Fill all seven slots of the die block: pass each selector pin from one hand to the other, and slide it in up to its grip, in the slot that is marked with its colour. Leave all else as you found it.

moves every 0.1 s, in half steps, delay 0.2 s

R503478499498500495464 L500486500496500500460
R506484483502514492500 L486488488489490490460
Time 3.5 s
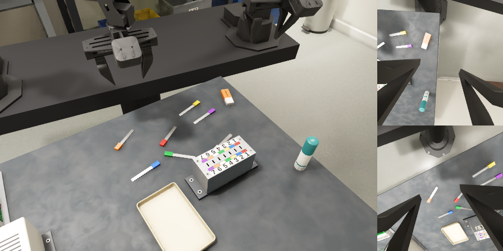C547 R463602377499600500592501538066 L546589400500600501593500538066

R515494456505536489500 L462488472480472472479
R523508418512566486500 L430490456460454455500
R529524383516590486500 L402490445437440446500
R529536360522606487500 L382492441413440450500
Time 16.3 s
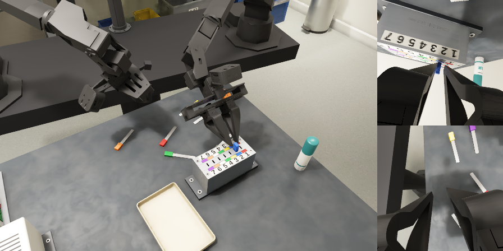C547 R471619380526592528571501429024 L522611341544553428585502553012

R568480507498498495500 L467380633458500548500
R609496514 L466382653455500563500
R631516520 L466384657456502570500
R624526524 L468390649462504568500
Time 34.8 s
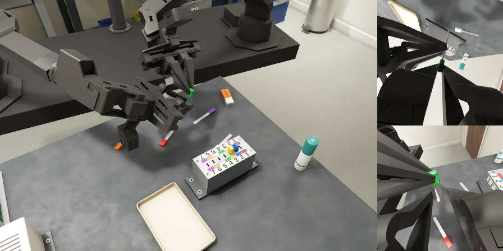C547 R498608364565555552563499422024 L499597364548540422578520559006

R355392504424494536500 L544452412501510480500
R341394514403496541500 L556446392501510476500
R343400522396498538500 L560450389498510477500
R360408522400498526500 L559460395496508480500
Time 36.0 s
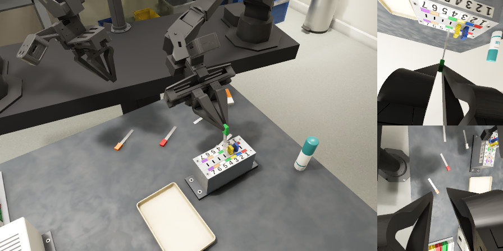C547 R456593364533593488573466441024 L516596334550534420585500553006

L498466504491500504500
L497462510
L496484509494502504500
L493502505498502499500
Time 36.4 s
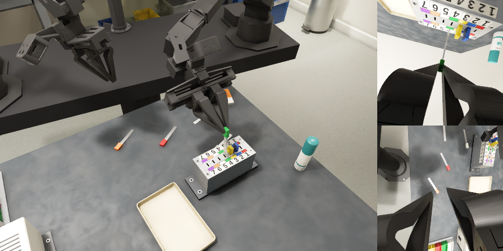C547 R456593364533593488573466441024 L516596334550534420585501553006

L491494500497500501500
L489482499496500503500
L490464502494500504500
L493450505491502504500
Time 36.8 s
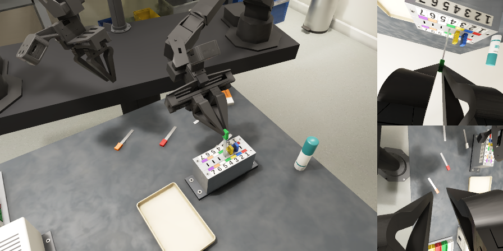C547 R456593364533593488573466441024 L516598334550534420585501553006

L497466501496502507500
L503486495503500508500
L507494490508500511500
L510494489510500512500
L507496490507500508500
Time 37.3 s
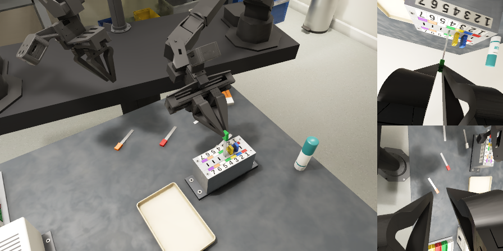C547 R456593364533593488573466441024 L516599334550536421584501554006

hold
hold
hold
L502500501501500503500
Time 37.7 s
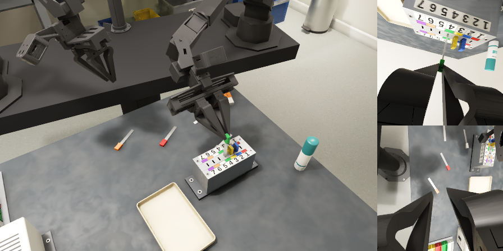C547 R456593364533593488573466441024 L517601333548542423584501554006

L502520505503500504500
L502532505504500502500
L502540505
L500544504
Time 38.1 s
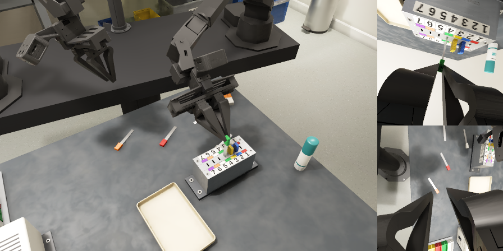C547 R456593364533593488573466441024 L517603333548543423584502554006

L499548506504500500500
L499558506
L499564506
L499570506
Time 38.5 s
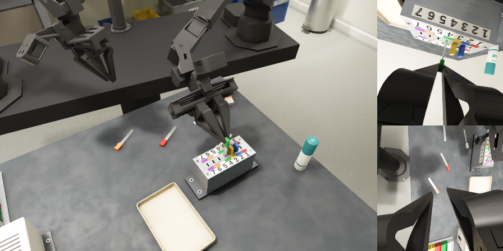C547 R456593364533593488573466441024 L517604333548541422585502553006

L499568506
L498570504
L498566504509498504500
hold
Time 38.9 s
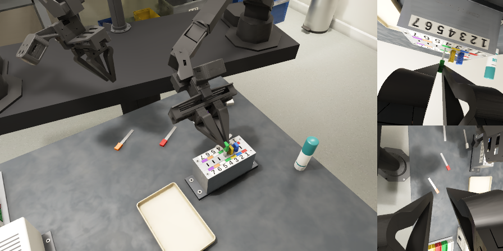C547 R456593364533593488573466441024 L517609333548541422585502553006

hold
hold
L497494501498500504500
L496466498494500504510
L496460498494500504506
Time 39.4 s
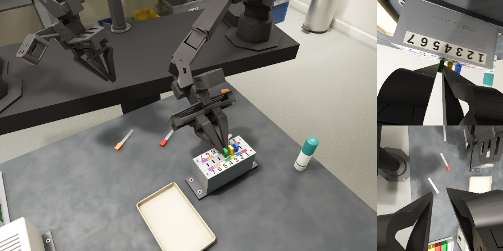C547 R456593365533593488573466441024 L517612333548543423585502553006

L501458498
hold
L500452500492498503500
L492432521491498504500
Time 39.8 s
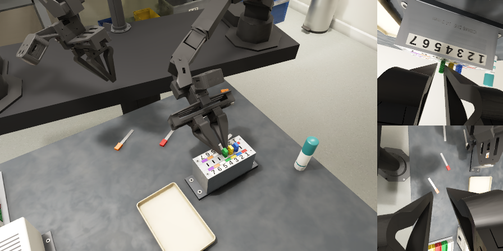C547 R456593365533593488573466441024 L516612333547543423585502553012

L484410541490494511500
L483396556490480538500
R505464503491500491500 L490390560490460569512
R539474506467494495500 L507414557493440599500
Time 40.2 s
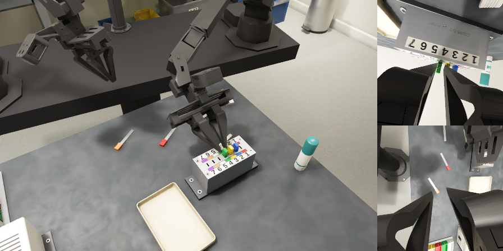C547 R456593365533593488573466441024 L515610337548545425583504556012

R581486512436486497500 L519440552498428615500
R625498518405472493500 L528462547503420624500
R654514523385456489500 L533476546506418626500
R659508530385438480500 L530480542506414626500
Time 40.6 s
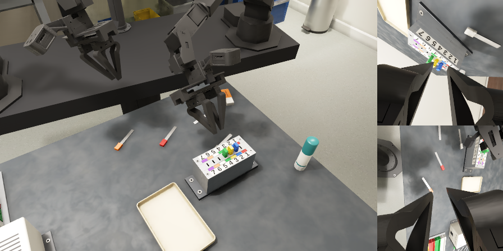C547 R464593365534588466575453454024 L516610346541571443547537580024

R649498532396426480500 L526484542508410623500
R615494529422432486500 L520486541510406619500
R581496518447448494500 L516488539510402614500
R547496510470468496500 L515492532509406603500
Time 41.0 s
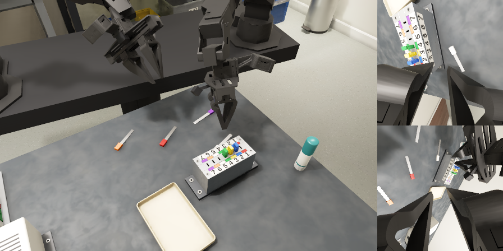C547 R486594368557556440576435511024 L520616354511593464477538590024

L515500523507416589500
L511518514506442559500
R504492500496496498500 L506532505504466533500
L500520500
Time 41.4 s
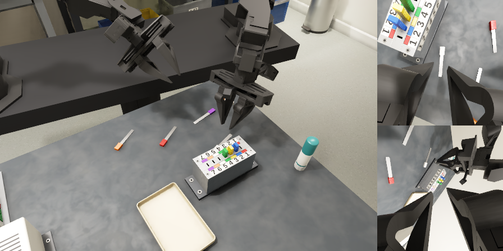C547 R492595370565548441572437529024 L523623359481594471428507569024

hold
R501494498
hold
L499498497499500502500
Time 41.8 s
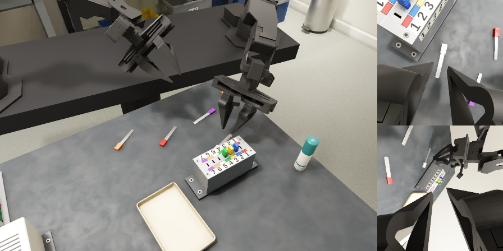C547 R492595370566548442572437530024 L523627359478593470423502564024

L494514499
L488528496
L484532487496500503500
L483528480495500502500
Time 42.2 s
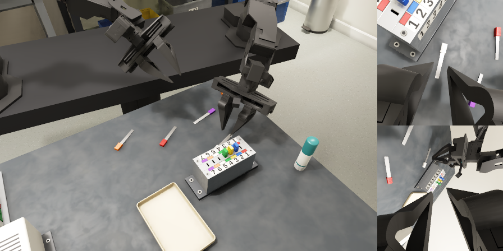C547 R492595370566548442572437530024 L522629359477593470423502564024

L484522479
L486512479493502501500
L488500483
hold
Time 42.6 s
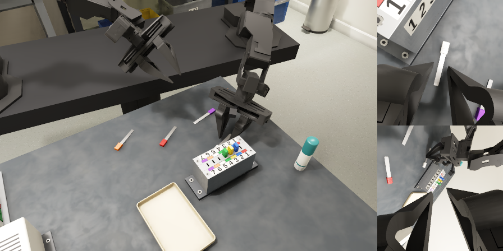C547 R492595370566548442572438530024 L521635358477593471423502564024

L490494488
hold
L490494488496500503476
hold
hold
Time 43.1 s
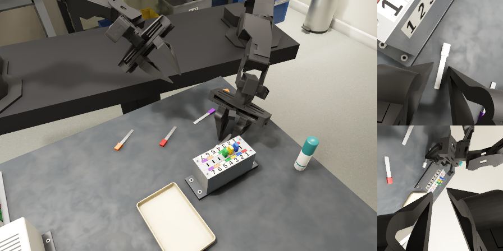C547 R492595370566548442572438530024 L521635357477592470424502565024

hold
R503492499 L500484491
R508492497 L507438490493498501500
R517492493500500496500 L510388494491500504500
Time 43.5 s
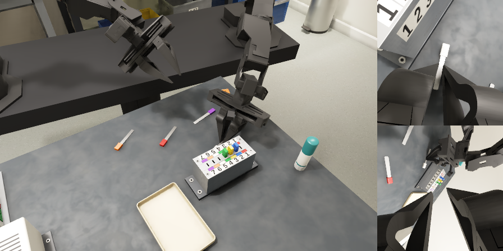C547 R492595370566548442572438530024 L520635357476592469424502565007

R524494487 L492356512495512529500
R531494482 L464334527495524560500
R531494478 L435342541484528590500
R531496478 L421366550473520607500
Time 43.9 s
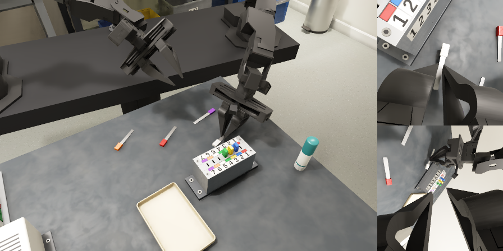C547 R494596368565548441572437529024 L519626359466590474428493569007

R526492479 L422386548463500605500
R523490485 L433398540461480592500
R517486488 L451412527466468568500
R515484492 L466426519472468547500
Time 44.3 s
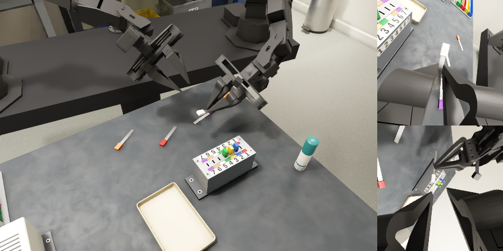C547 R498598366565548441572437529024 L506614368424557469445468577007

L479440512482476527500
hold
hold
hold
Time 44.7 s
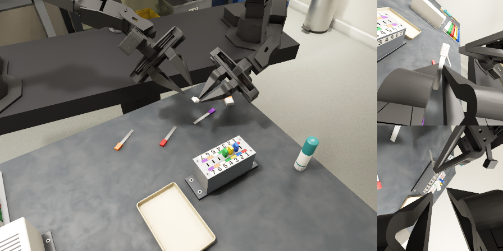C547 R499599365565548441572437529024 L502610370420539454441464572007

R515490487499500493496
R524498479497500492500
R529502474496502489500
R529498474
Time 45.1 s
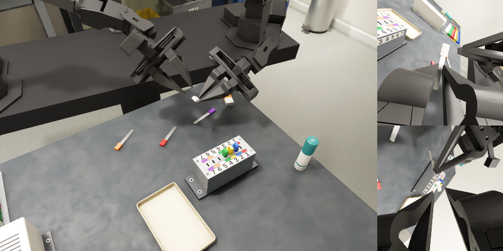C547 R500600364566547441572437529020 L502610370420539454440463571007

R522492482497500492500 L498458499490500502500
hold
hold
hold
